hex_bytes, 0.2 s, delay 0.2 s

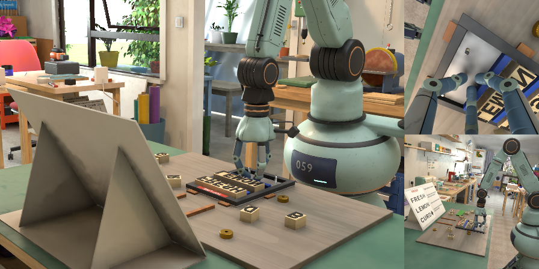R 134 378 1176, 1 100 0, -71 0 -70, 15, tips 0 -16 147, 13 7 147, -13 7 146. Base. Camera 412, 0 23 97, 100 -2 0

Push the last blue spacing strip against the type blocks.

80387C7FF800800800E34800800800800800800800800800800800800
